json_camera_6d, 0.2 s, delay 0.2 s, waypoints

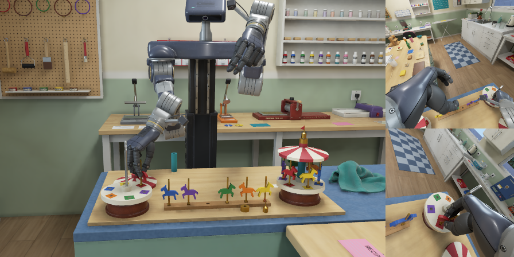R -161 134 1066, -7 98 18, -71 7 -70, 3, tips 15 38 124, 24 55 125, 6 56 125, -10 43 56, -22 42 50. L 116 -178 1010, -50 86 13, -10 -21 97, 47, tips 15 -16 125, 24 -78 125, 7 -78 125, -10 -41 66, -21 -39 60. Base. Camera 470, 1 -98 -21
{"right": {"position": [-0.161, 0.134, 1.066], "rotation": [0.702, 0.175, -0.690, -0.709, 0.075, -0.702], "gripper": 0.003, "thumb": [0.015, 0.038, 0.124], "index": [0.024, 0.055, 0.125], "middle": [0.006, 0.056, 0.125], "ring": [-0.010, 0.043, 0.056], "little": [-0.022, 0.042, 0.050]}, "left": {"position": [0.116, -0.178, 1.010], "rotation": [-0.859, -0.475, -0.191, -0.101, -0.208, 0.973], "gripper": 0.047, "thumb": [0.015, -0.016, 0.125], "index": [0.024, -0.078, 0.125], "middle": [0.007, -0.078, 0.125], "ring": [-0.010, -0.041, 0.066], "little": [-0.021, -0.039, 0.060]}, "base": [0.000, 0.000, 0.000]}

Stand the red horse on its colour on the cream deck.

{"right": {"position": [-0.152, 0.136, 1.056], "rotation": [0.503, 0.207, -0.839, -0.860, 0.029, -0.509], "gripper": 0.000, "thumb": [0.018, 0.057, 0.117], "index": [0.022, 0.045, 0.122], "middle": [0.005, 0.048, 0.121], "ring": [-0.010, 0.043, 0.055], "little": [-0.022, 0.042, 0.050]}, "left": {"position": [0.116, -0.178, 1.010], "rotation": [-0.865, -0.466, -0.186, -0.096, -0.211, 0.973], "gripper": 0.047, "thumb": [0.015, -0.016, 0.125], "index": [0.024, -0.078, 0.126], "middle": [0.007, -0.078, 0.125], "ring": [-0.010, -0.040, 0.066], "little": [-0.021, -0.039, 0.060]}, "base": [0.000, 0.000, 0.000]}
